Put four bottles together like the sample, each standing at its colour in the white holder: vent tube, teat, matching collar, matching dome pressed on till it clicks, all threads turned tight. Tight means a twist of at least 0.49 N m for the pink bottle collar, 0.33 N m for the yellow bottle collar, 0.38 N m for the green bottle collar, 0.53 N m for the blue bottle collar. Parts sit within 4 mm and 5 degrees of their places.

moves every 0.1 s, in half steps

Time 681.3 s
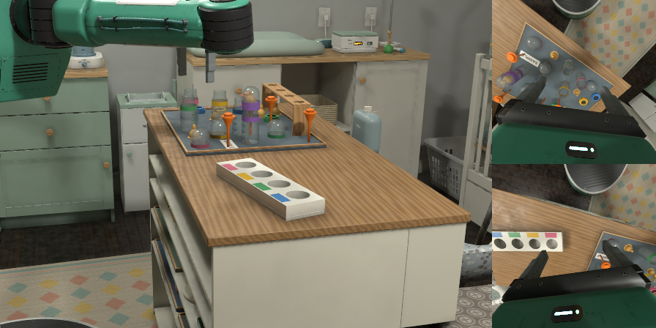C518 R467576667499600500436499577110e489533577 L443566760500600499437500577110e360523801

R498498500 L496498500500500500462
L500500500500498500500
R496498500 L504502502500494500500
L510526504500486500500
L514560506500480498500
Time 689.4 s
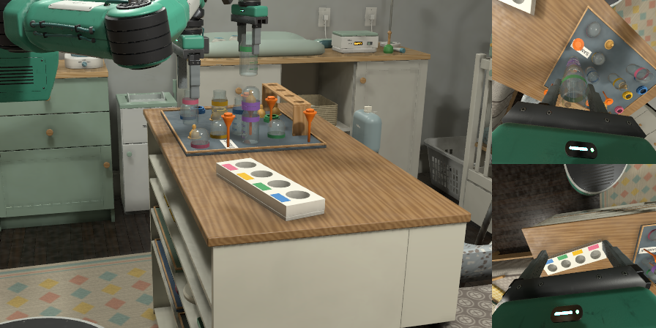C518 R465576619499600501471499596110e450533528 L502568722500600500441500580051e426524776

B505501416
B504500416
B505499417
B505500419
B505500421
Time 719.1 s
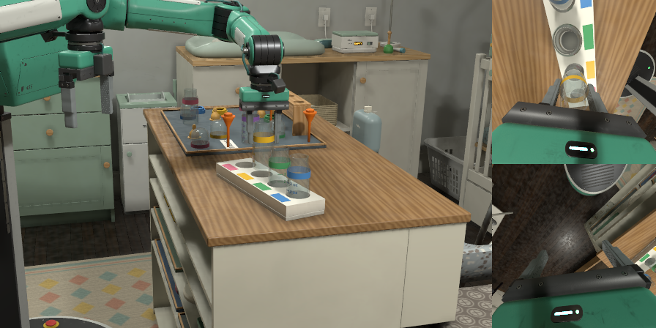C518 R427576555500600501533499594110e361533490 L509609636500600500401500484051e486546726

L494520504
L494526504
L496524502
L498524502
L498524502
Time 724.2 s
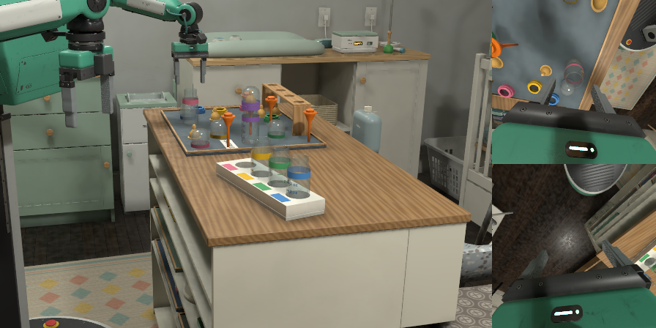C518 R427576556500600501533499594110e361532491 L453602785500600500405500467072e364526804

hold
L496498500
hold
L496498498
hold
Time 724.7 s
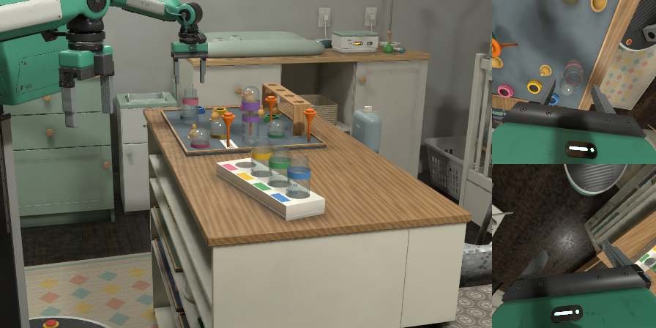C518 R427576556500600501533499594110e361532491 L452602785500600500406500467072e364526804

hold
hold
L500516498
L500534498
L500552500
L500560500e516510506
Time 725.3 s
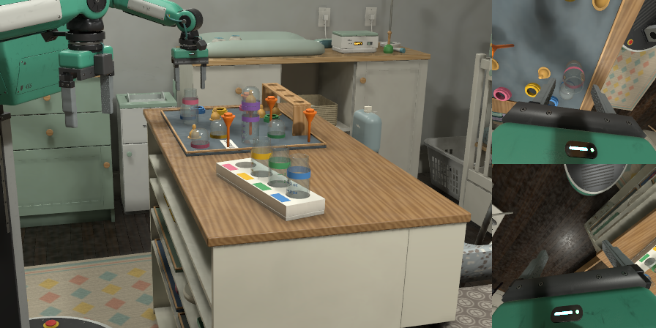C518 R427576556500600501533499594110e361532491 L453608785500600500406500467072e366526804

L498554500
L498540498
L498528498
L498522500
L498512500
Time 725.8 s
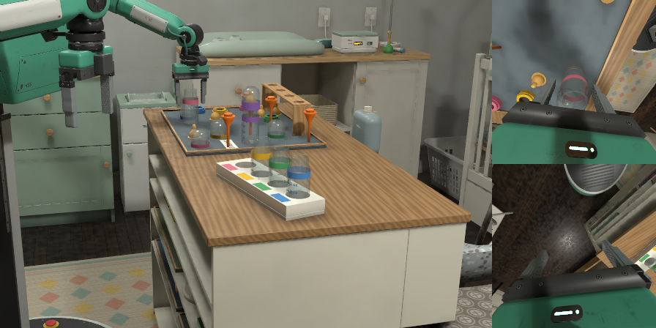C518 R427576556500600501533499594110e361532491 L453619785500600500406500467072e370527805

hold
hold
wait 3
L500498500
hold
hold
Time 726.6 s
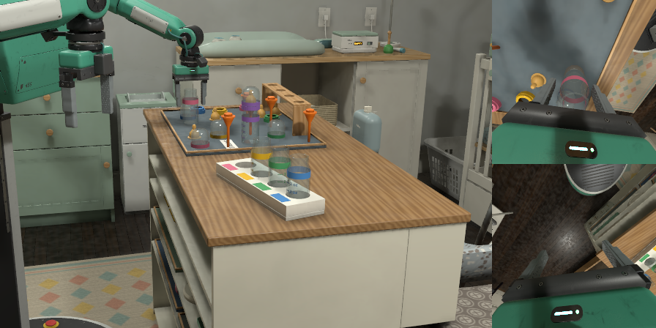C518 R427576556500600501533499594110e361532491 L453620785500600500406500467072e370527805

hold
L498498498500500500474
hold
hold
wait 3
L498496500
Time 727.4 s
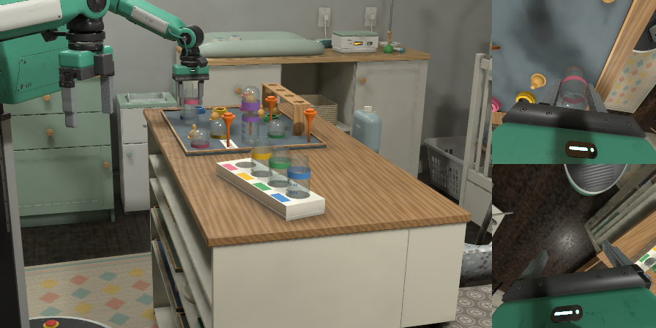C518 R427576556500600501533499594110e361532491 L453620785500600500406500467051e370527805

L498494500
L498484498
L498468494
L504452476
L516442448e516504502
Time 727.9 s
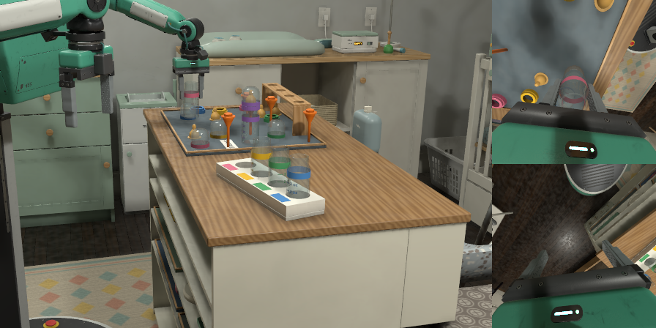C518 R427576556500600501533499594110e361532491 L454612781500600500406500467051e369526805

L526446420e534510508
L532456404e558510510
L536464398500500498500e578508508
L536468396e586514506
L534466396e590516504
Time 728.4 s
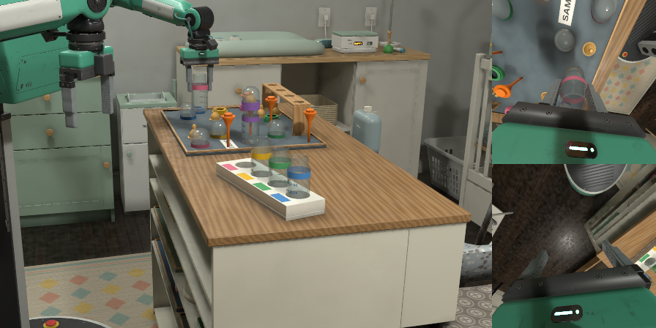C518 R427576556500600501533499594110e361532491 L463602756500600500406500467051e384529807

L534464396e602518498
L534464396
L534466396
L534468394
L534470394
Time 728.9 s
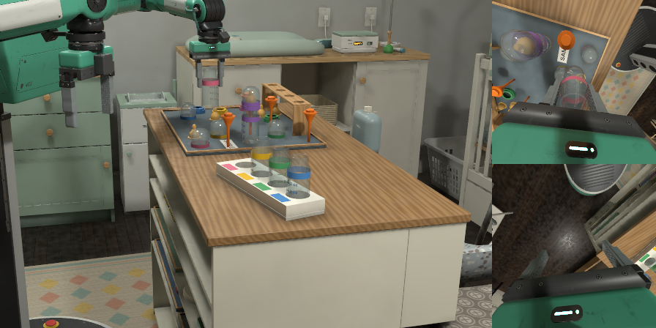C518 R427576556500600501533499594110e361532491 L472593729500600500406500467051e413532804

L534474394
L536482394498500498500
L536494392
L534508394
L534520394
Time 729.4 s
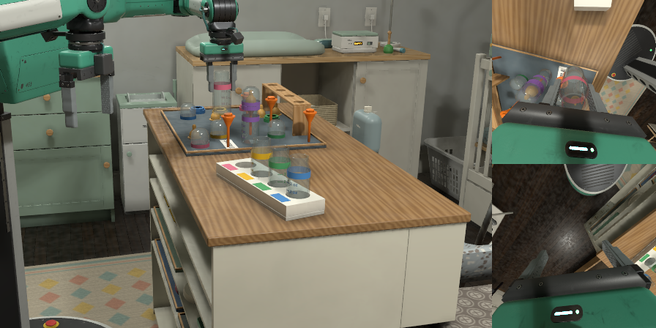C518 R427576556500600501533499594110e361532491 L482592701500600500406500467051e445535790

L534530396e600510420
L532534398
L532534400
L532534400
L532536400
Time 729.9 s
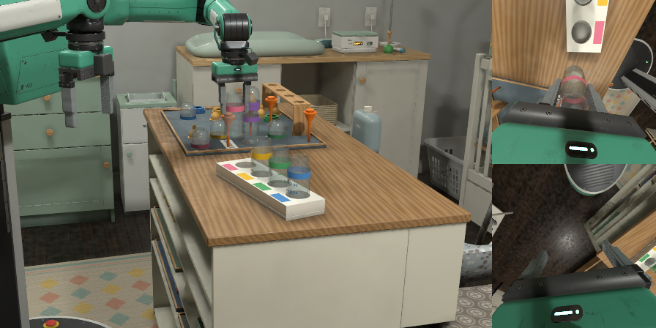C518 R427576556500600501533499594110e361532491 L491601675500600501406500467051e468539767

L532534400
L532532404
L526528420
L518520444
L510510470
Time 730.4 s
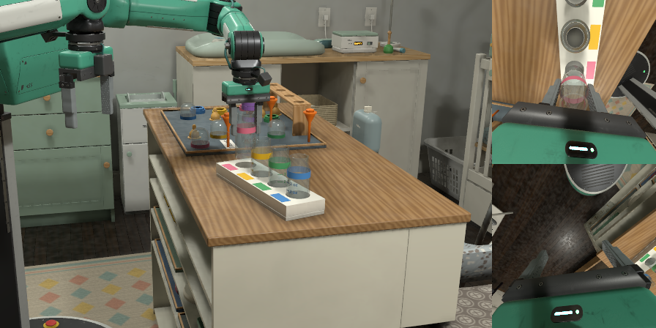C518 R427576555500600501533499594110e361532490 L498609655500600501405500467051e480544746

hold
L498498500498500500500
hold
hold
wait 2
L498500504
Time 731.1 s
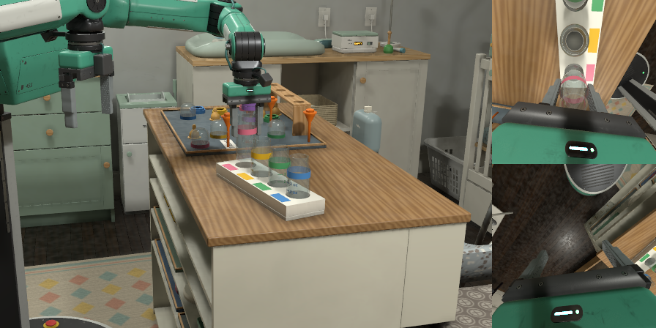C518 R427576555500600501534499594110e361532490 L498609653500600500406500467051e481545745

hold
hold
hold
L498508502
L498518502
L498524500
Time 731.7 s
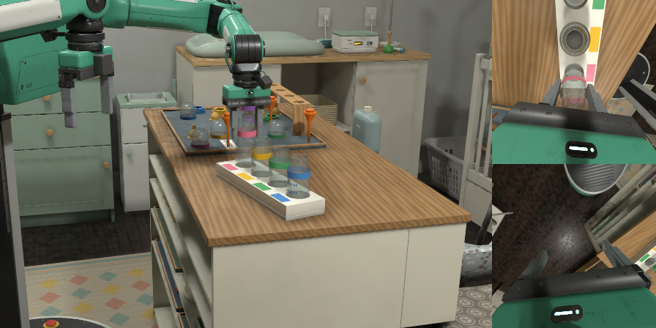C518 R427576555500600501533499594110e361532490 L498611654500600500406500467051e480546745

L500524500
L500524502e502504492
L498522502
L498520502
L498518502
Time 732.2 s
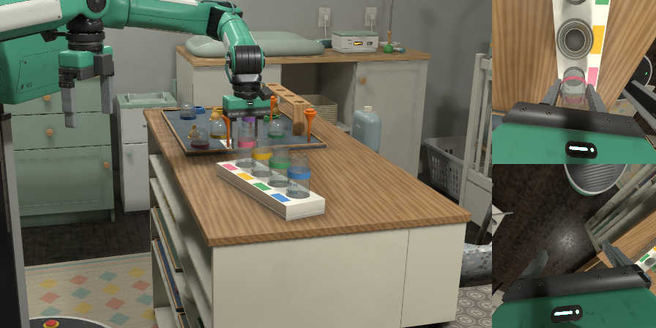C518 R427576556500600501533499594110e361532490 L498617654500600500406500467051e480547744

L498510502
hold
L498500500
hold
L498500502500500500521
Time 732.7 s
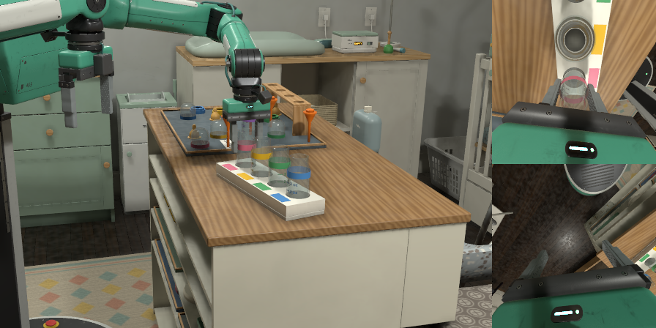C518 R427576556500600501533499594110e361532490 L498619654500600500406500467051e480548744

hold
hold
hold
L500494500
L500478500
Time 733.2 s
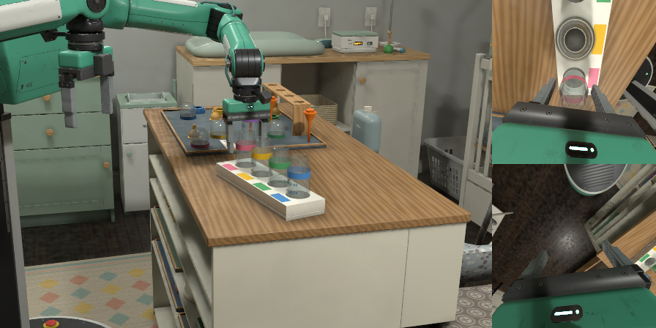C518 R427576556500600501533499594110e361532490 L498619654500600500406500467072e480548744

L498454502
L496428510
L494414524500502500500
L488436558500510500500
L480472592500514500500
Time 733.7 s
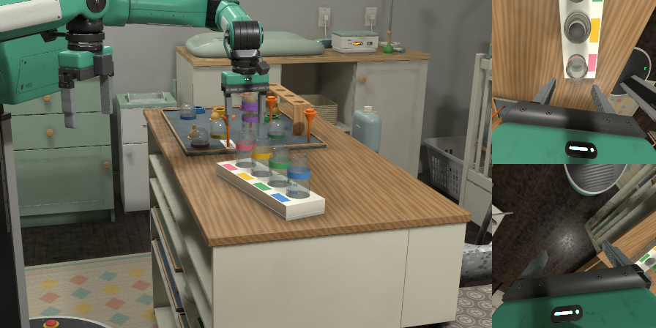C518 R427576555500600501533499594110e361532490 L498603659500600500405500470072e478541751

L476496612500516500500
L476502614500518500500
L476504612502518502500
L476504610502518502500e430488584
L478502610502518500500e424482582
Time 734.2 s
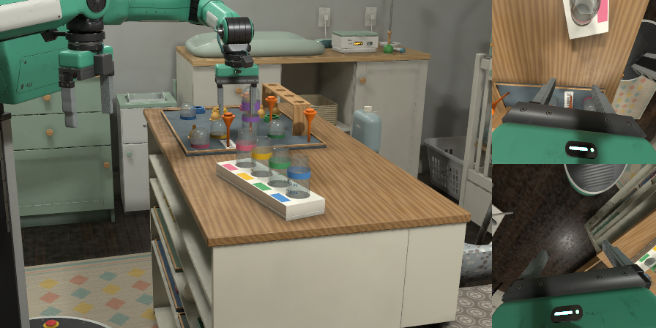C518 R427576556500600501534499594110e361532490 L491604691500600500401500487072e461539776

L478502610500518500500
L476502606500516502500
L478502598500514500500
L484502574502512500500
L490500550502508500500
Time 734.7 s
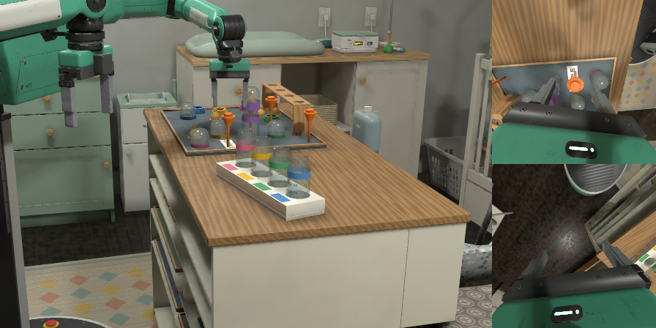C518 R427575556500600501534499594110e361532491 L486605714500600499400500500072e440536793

L494500524
hold
hold
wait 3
L498496498
hold
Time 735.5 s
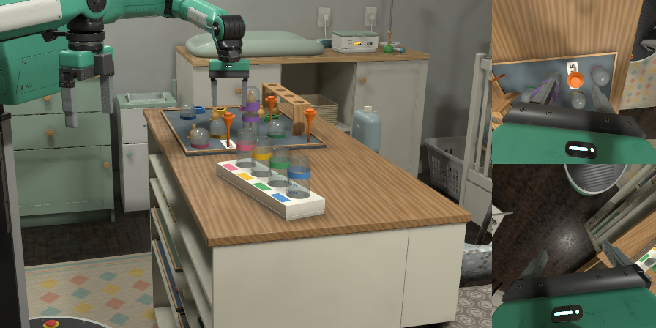C518 R427576556500600501533499594110e361532490 L486605716500600500400500501072e437536795

hold
hold
L492510504500500500472
L490520506
L492524506
L496522502
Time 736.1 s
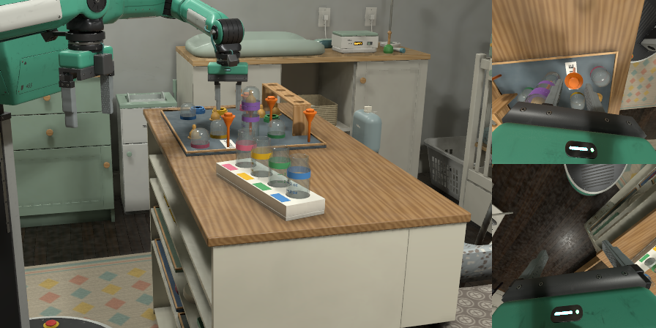C518 R427576556500600501533499594110e361532491 L485608717500600500400500501044e436536795

L498520500
L498518498
L498510500
hold
hold
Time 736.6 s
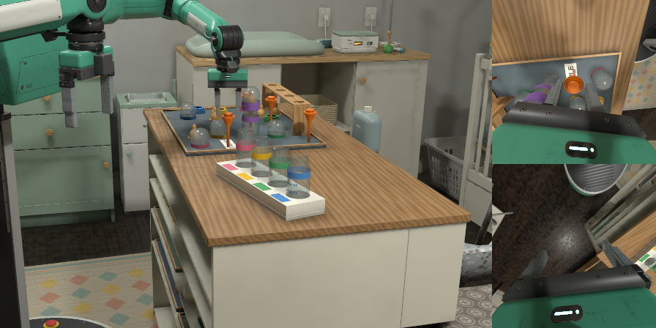C518 R427576556500600501533499594110e361532491 L485612717500600500400500501044e437537795

hold
L498498500500500500476
hold
hold
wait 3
L498496500
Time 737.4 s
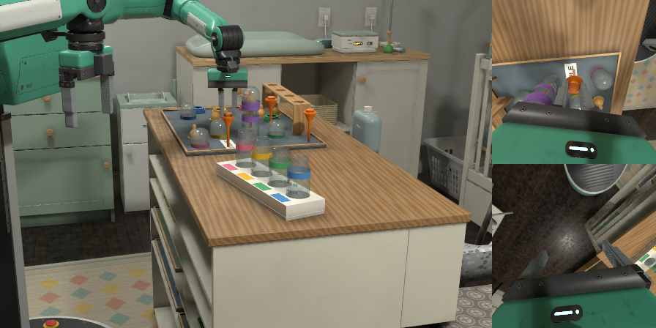C518 R427576556500600501533499594110e361532491 L485612717500600500400500501023e437537795

L498494500
L498484498
L498470496
L506454478
L516442452500498500500
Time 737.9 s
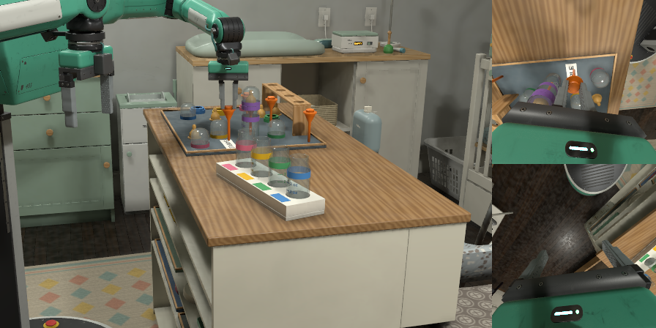C518 R427576556500600501533499594110e361532490 L486605714500600500400500501023e438536794

L524440426
L530450410500496500500e584494442
L534458402500496500500
L534460400500496500500
L530460402498496500500
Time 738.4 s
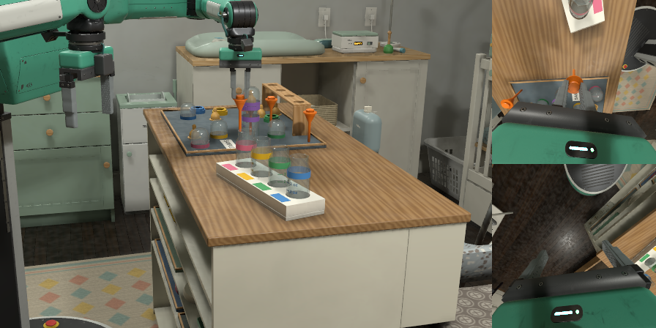C518 R427576556500600501533499594110e361532490 L495593690499600500400499497023e458536779

L532458402498496498500
L532460402500496498500
L532460402500496500500e566484408
L532462402500496500500e558482406
L532466400498496500500e552486404
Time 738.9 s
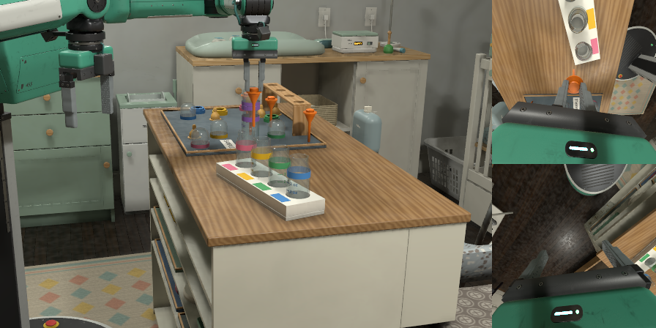C518 R427576556500600501533499594110e361532490 L504583664500600500400500494023e476532756

L534472400498496500500e546490402
L534480400500494498500e542490394
L534488398500494498500e536492392
L534494396
L536498398498496500500
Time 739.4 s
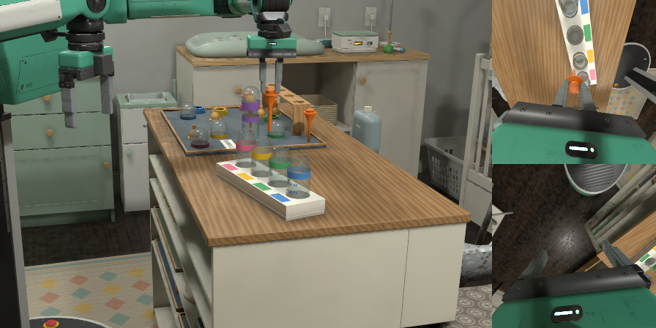C518 R427576555500600501533499594110e361532490 L514579637500600500401500490023e486530729

L536500398498496500500
L534500398498496498500
L534500398500496498500
L534500402500496498500
L534500406498496500500
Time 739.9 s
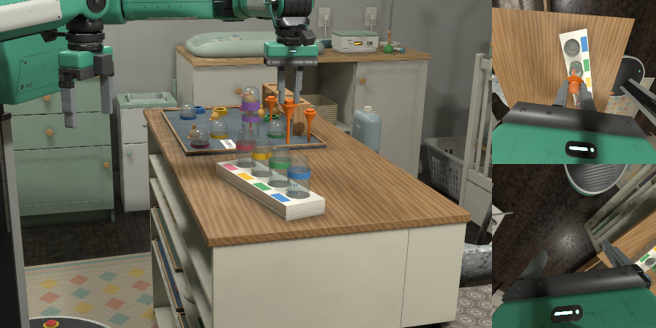C518 R427576555500600501533499594110e361532490 L523579610500600501401500486023e488529700

L528500422498496500500
L520500446
L510500472
L504498492
hold
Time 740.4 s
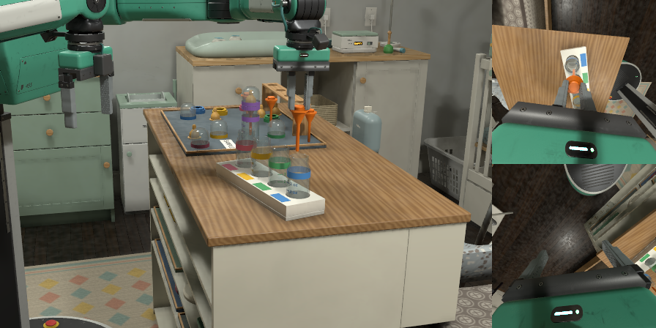C518 R427576555500600501533499594110e361532490 L527580599500600500401500484023e486529683

hold
hold
hold
hold
hold
L498498506
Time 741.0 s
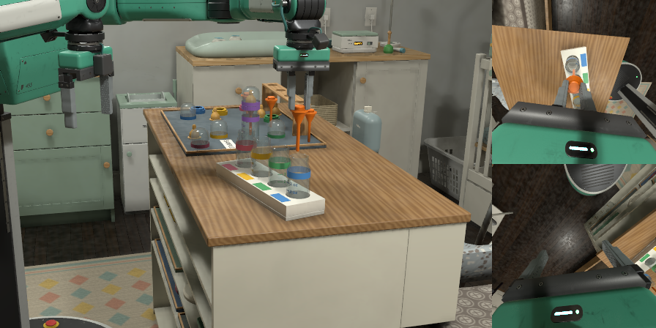C518 R427576555500600501534499594110e361532490 L527580599500600500401500484023e486529684

hold
hold
hold
L502518504
L506540504
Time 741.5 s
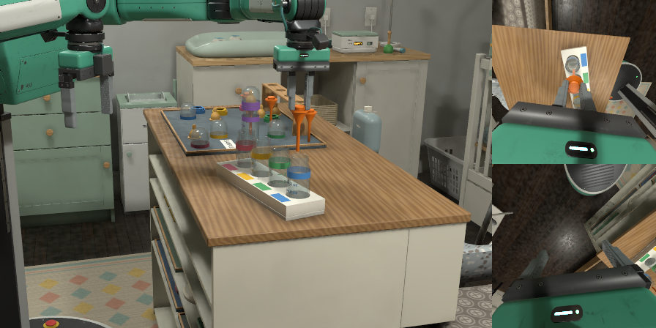C518 R427576555500600501533499594110e361532490 L527580600500600500401500484023e486530684

L506564504
L504574504
L500578504
L498568502
L496548502
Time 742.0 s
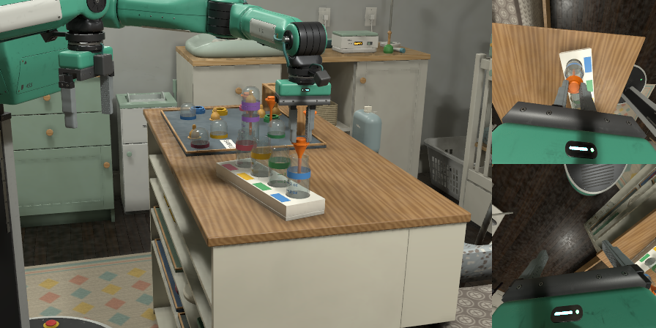C518 R427576555500600501533499594110e361532490 L529599600499600500401499484023e485539683

L498532504
L500520504
L498516504
L498508502
hold
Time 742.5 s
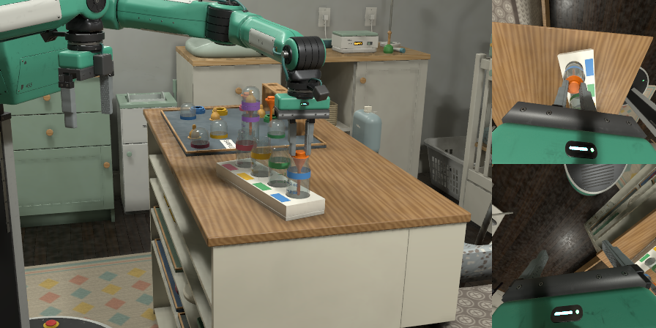C518 R427576555500600501533499594110e361532490 L529605600500600500401500484023e485542683

hold
hold
L498502504500500500522
hold
L498500504
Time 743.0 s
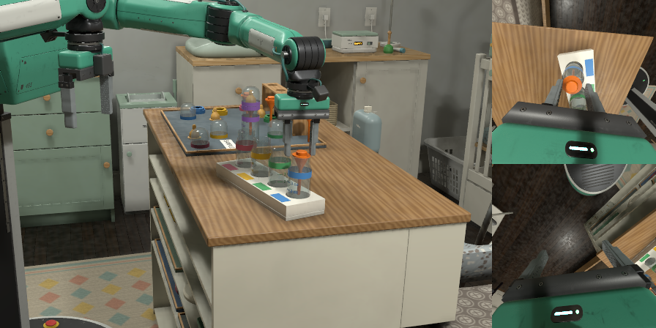C518 R427576555500600501533499594110e361532491 L528605600500600500401500484045e485542683

hold
L500490508
L500472514500498500500
L502462538
L506472572500498500500
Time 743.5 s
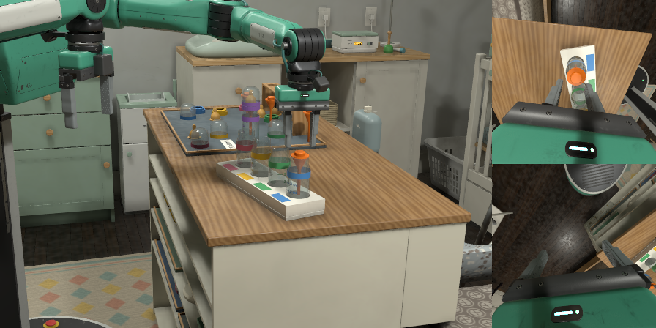C518 R427576555500600501533499594110e361532490 L529600605500600500401500483045e486540687

L512488602500496500500
L514498614500496500500
L514502614500496500500
L512502614500496500500
L512502614500496500500
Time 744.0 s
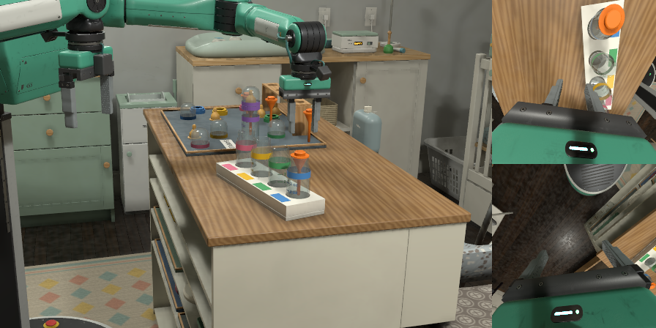C518 R427576555500600501534499594110e360532490 L533601634500600500402500480045e488540713

L512502614500496500500
L512504614500496502500
L512504614500496502500
L514504614500494500500
L512504612
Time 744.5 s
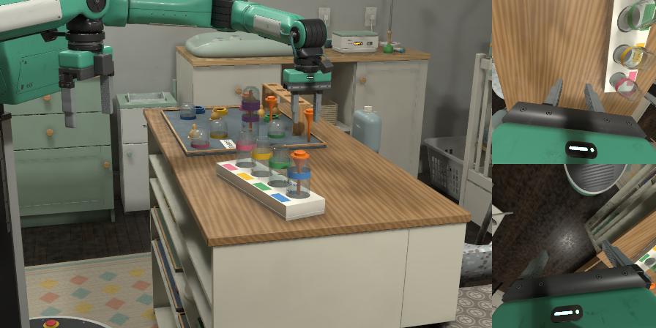C518 R427576556500600501533499594110e360532490 L536602663500600499403500476045e483540738

L512502614500496500500
L512502614500496500500e472496568
L512502614502496500500e470492564
L512504612502496500500e470494558
L512504612500496500500
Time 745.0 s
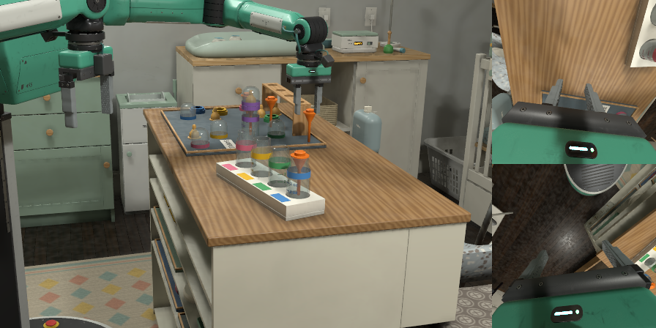C518 R427576556500600501533499594110e360532490 L540603692500600500404500472045e475539757

L512504612500494500500
L512502612
L512502612500496500500
L510502610500496500500
L510502606500496500500
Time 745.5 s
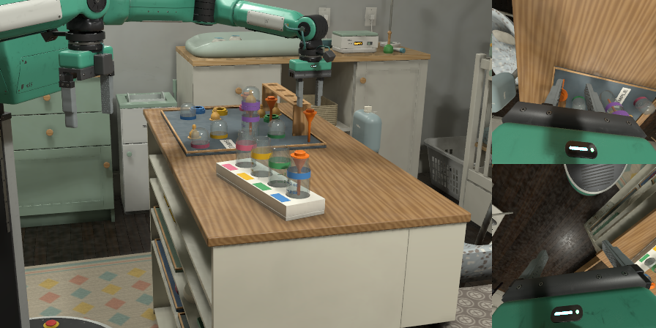C518 R427576556500600501533499594110e361532490 L543605722500600499405500469045e465539771

L508502588502496500500
L506502562
L502500534
L500498512500500500500
L498496502
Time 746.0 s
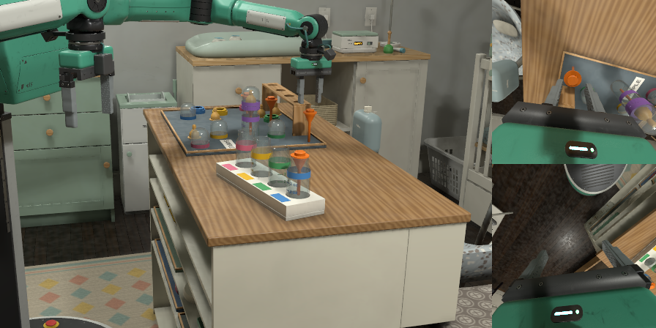C518 R427576556500600501533499594110e361532490 L545605733500600500406500467045e462539775

hold
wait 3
L498498498
L498496496
hold
hold
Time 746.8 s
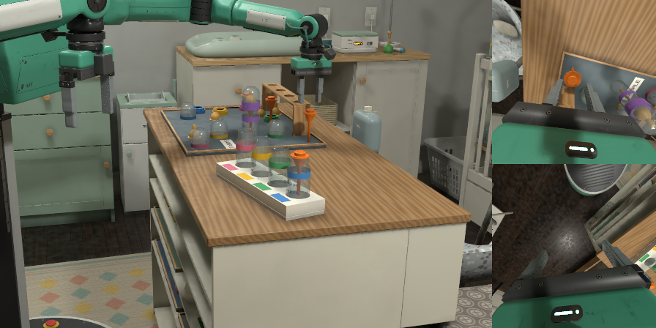C518 R427576556500600501533499594110e361532490 L545605733500600500406500467045e462539775

hold
L500508502
L502518504
L500522504
L498520500
L498520500
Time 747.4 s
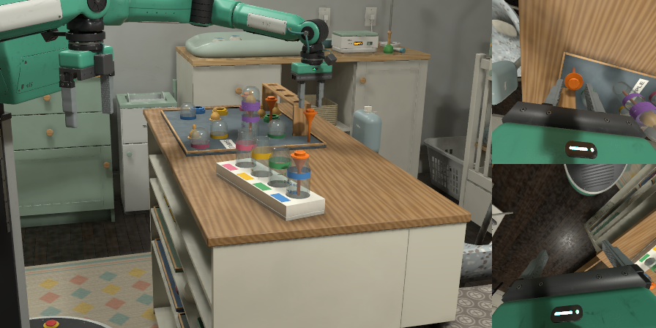C518 R427576556500600501533499594110e361532490 L546609734500600500406500467045e462540774

L498516500
L498508500
hold
hold
hold
L498496500500500500476
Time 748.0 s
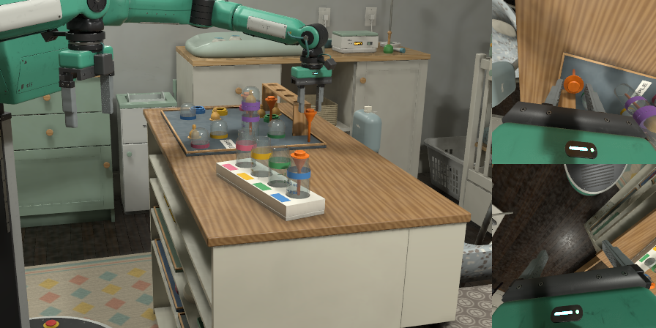C518 R427576556500600501533499594110e361532490 L546612734500600500406500467045e462541774

hold
hold
hold
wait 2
L496496500
L496494498
